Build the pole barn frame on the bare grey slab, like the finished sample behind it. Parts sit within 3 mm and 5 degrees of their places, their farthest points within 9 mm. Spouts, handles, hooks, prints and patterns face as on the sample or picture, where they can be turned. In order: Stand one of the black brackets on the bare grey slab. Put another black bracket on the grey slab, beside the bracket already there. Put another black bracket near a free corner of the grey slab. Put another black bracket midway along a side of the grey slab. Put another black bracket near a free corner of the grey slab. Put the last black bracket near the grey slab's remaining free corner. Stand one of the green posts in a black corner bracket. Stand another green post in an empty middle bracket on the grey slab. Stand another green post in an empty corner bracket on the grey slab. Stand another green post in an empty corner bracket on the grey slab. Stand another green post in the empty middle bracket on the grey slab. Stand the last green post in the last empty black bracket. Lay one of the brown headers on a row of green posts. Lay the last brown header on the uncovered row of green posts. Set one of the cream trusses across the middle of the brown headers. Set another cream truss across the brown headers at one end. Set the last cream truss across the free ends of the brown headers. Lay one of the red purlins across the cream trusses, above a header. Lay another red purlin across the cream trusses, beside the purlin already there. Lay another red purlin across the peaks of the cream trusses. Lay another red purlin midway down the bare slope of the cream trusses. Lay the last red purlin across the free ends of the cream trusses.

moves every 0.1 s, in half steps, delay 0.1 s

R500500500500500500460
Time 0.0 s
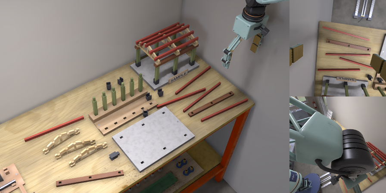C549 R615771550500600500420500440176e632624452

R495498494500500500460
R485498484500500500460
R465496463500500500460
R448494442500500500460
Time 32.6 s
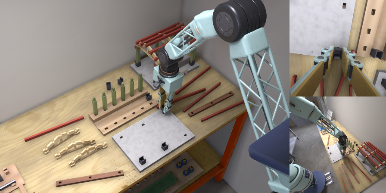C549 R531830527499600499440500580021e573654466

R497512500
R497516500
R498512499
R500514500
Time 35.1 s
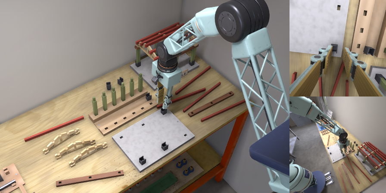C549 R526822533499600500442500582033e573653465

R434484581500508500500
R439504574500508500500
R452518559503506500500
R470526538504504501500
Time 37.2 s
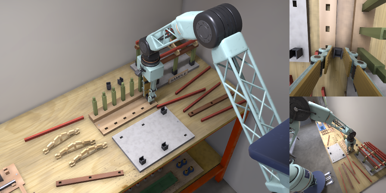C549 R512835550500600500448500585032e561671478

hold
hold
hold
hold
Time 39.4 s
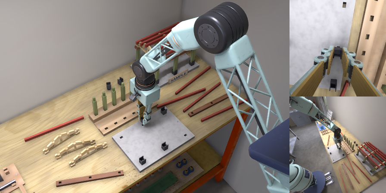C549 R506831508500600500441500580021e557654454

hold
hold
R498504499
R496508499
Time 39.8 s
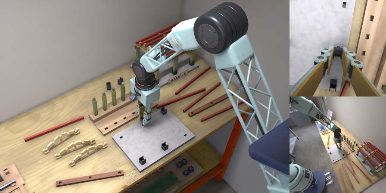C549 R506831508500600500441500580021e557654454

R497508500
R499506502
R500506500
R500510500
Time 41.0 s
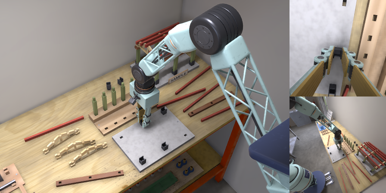C549 R505836508500600500441500580021e554657457

hold
hold
hold
hold
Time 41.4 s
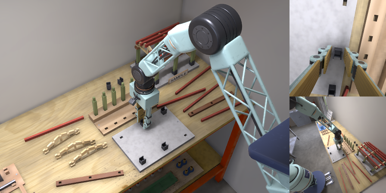C549 R505837508500600500440501580036e554658457

hold
R500492500
R500478500
R500458500
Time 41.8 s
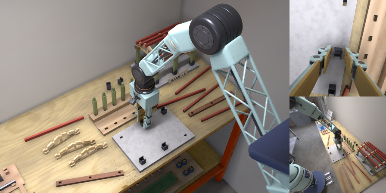C549 R505835508500600500440500580036e555657456

R500440500
R500420500
R500402500
R493394510500502500503
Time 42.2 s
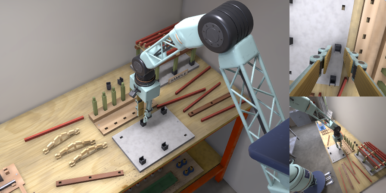C549 R505819508500600500440500580036e562649449

R482396524500506500500
R464412546498510499500
R449434567498514499500
R437460583498518499500
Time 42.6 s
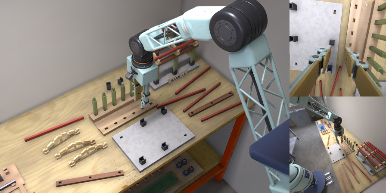C549 R499799517500600500445500584039e565646447

R433476592498520499500
R430486593500520500500
R429494594502520501500
R429500594503518502500
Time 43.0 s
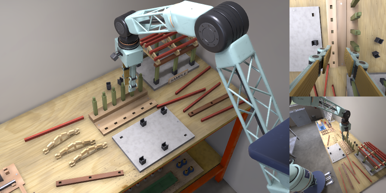C549 R485795535501600498458502591039e555658459

R430504597503518502500
R430510597503520502500
R431518596505520504500
R431536591505520504500
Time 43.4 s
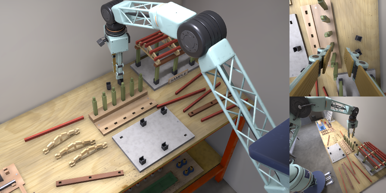C549 R470796555501600498471502596039e545677472

R437554583505518504500
R449576567503514502500
R469598542
R485604521505504504500
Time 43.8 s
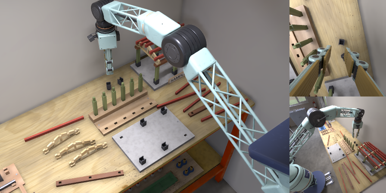C549 R460810568502600498480503598039e536700484

R494594508
R499570502
R500550500
R500526500
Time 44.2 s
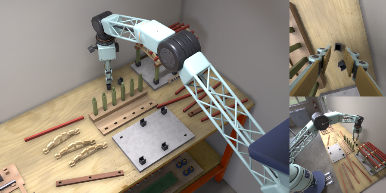C549 R459825569501600499481501598039e534705486

hold
hold
hold
hold
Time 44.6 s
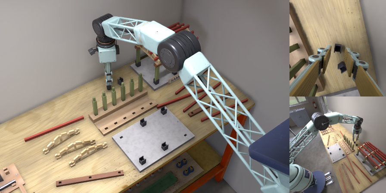C549 R459826569500600500481500598039e534705486

R498514499500498500500
R498528499
R497542500
R499546502
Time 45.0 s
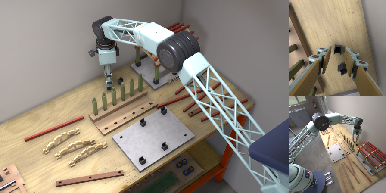C549 R459831569500600500480500598039e533707486

R500538500
R500524500
R500508500
hold
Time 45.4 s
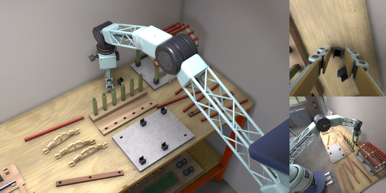C549 R459837569500600500480500598039e532710487

hold
R500498500500500500461
hold
hold
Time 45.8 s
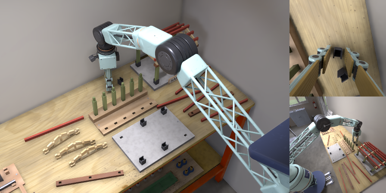C549 R459837569500600500480500598037e532710487

hold
hold
hold
hold
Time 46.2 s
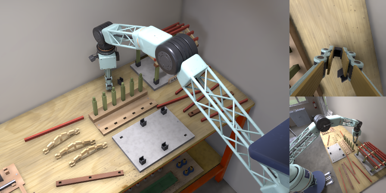C549 R459837569500600500480500598021e532710487

hold
R500486500
R500468500
R500436500
R500412500
R501394498
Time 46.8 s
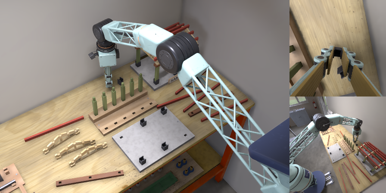C549 R459828569500600500480500598021e534704485

R500392497
R501392491498498499500
R506398477498496499500
R514414451498492499500
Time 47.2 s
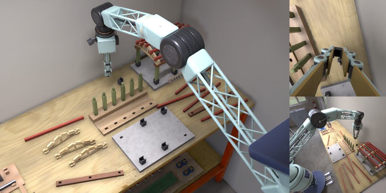C549 R459805568500600500479500598021e537694481

R518432424500488500500
R524452406498486499500
R528466397498484499500
R528482394497484498500
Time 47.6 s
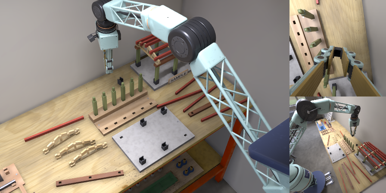C549 R464792552499600501471498596021e544673467

R527488391497484498500
R527492394495484496500
R529496392495482496500
R529500392495482496500
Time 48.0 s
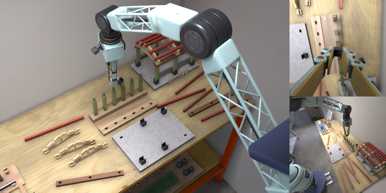C549 R469790529499600501460498591021e550657452

R527502394497484498500
R527508394497484498500
R527516394497484498500
R526534400497484498500
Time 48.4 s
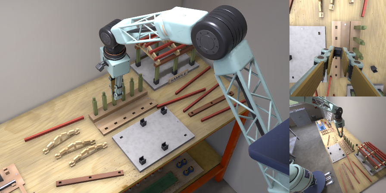C549 R475792507499600502449498586021e555647438

R523550410495486496500
R517572436494490498500
R509590460496494499500
R503604485
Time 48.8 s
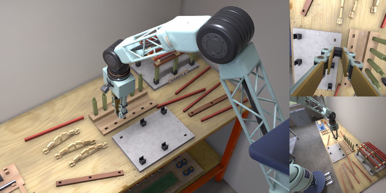C549 R480804490500600501441499581021e553646435

R501604496
R502592501
R500574500
R500548500502498501500
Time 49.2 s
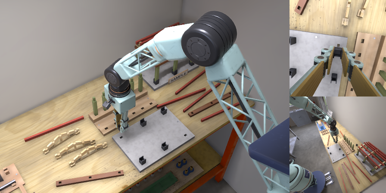C549 R480825489501600499441501581021e544655441

R500530500
R500512500
hold
hold
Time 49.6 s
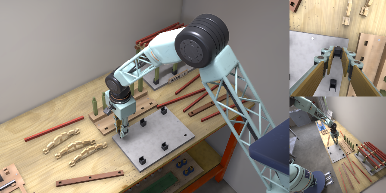C549 R480830489500600500440500580021e542657442

hold
R500506500
R498512499
R498514499
R498512499
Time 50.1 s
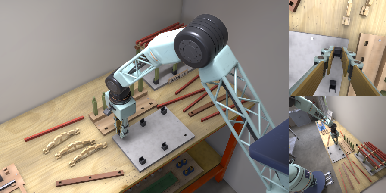C549 R480832489500600500440500580021e541658443

R500514500
R500518500
R500518500
R500512500
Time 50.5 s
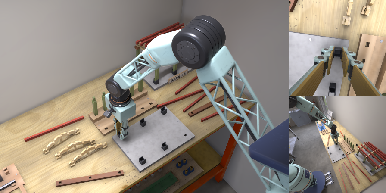C549 R480836489500600500440500580021e540660444

hold
hold
R500506500500500500514
hold
hold
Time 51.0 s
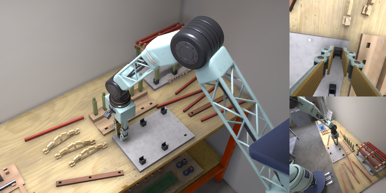C549 R480836489500600500440500580022e540660444

hold
hold
hold
R500492500
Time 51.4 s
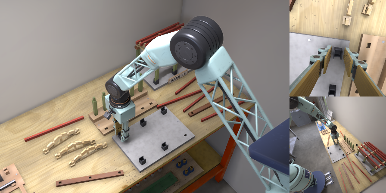C549 R480837489500600500440500580036e540660444

R500476500
R500456500
R500438500
R500418500
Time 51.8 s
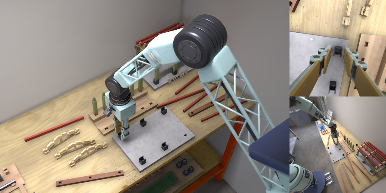C549 R480828489500600500440499580036e543656441

R500400500
R499392512498500499503
R498398533498498499500
R496416564498494499500
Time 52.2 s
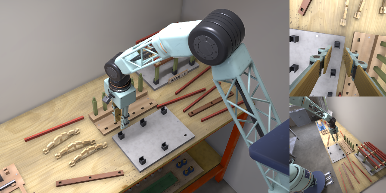C549 R479807491499600501440499580036e553647436

R495438588498490499500
R493460606498488499500
R494476614498488499500
R494486617501488498500
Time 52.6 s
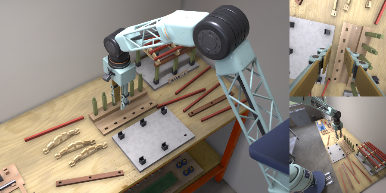C549 R478796512500600499433501575039e554651445

R493494619503488500500
R493498619504488501500
R495500620504488501500
R493502619503488500500
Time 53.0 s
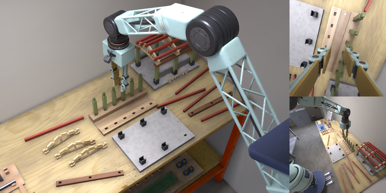C549 R477794536500600499427501568039e551662460

R492506620502486501500
R493512619503486502500
R495518620506488502500
R494534614506490502500
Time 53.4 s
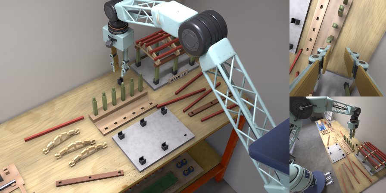C549 R476795560500600498421502561039e548677475

R493554606504490501500
R496576581504490501500
R495594551
R497600525
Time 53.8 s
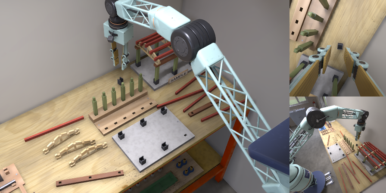C549 R475809577501600498417502556039e544696488

R499594509
R500574503
R500550500
R500526500
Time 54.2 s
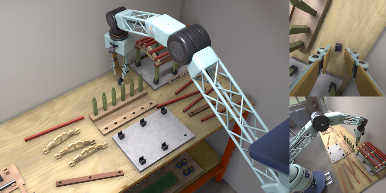C549 R475825579501600499417501556039e543702491

hold
R500502500
hold
hold
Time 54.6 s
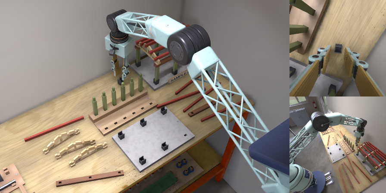C549 R475826578500600500417500556039e543701491

R497514500
R497528500
R497544500
R500546500500498500500
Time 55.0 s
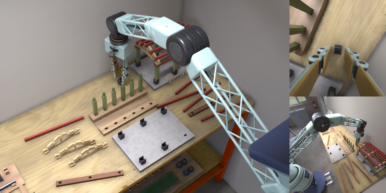C549 R474831578500600500417500556039e542704492

R500536500
R500524500
hold
R500504500
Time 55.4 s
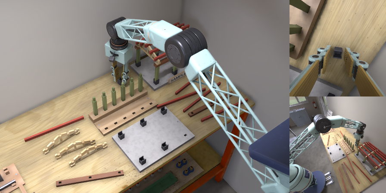C549 R474837579500600500417500555039e541707493

hold
R500500500500500500461
hold
hold
hold
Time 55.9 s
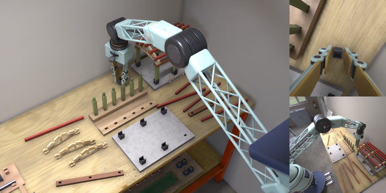C549 R474837579500600500417500555022e541707493

hold
hold
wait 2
R500486500
R500466500
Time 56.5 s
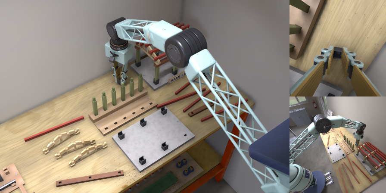C549 R474836579500600500417500555022e541706492

R500434500
R500412500
R500394500
R500388500
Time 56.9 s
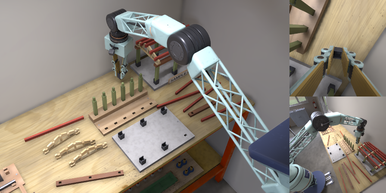C549 R474819579500600501417500555022e543699489

R500388500
R502390497
R512402487498496499500
R528418471498488499500
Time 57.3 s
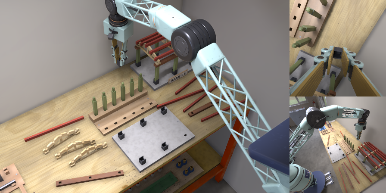C549 R475796577500600500416500555022e546690485

R549444449498478499500
R567466432498472499500
R575490424498470499500
R578508420498468499500
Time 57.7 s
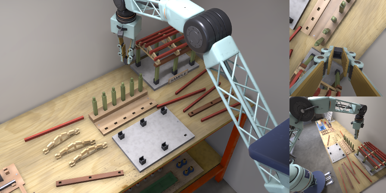C549 R488789565499600501408499538022e557669474

R578520420497468498500
R578522420495468496500
R575524424495468496500
R575526424497468498500
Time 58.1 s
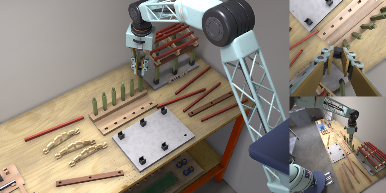C549 R504794548499600501401499515022e567654463

R576526422497468498500
R578526420497468498500
R575526421496468495500
R575526424496468495500
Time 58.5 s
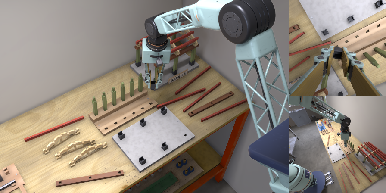C549 R520800531499600502400499491022e576644453

R575526424498468496500
R575526424497468498500
R575526421497468498500
R575530424497468498500
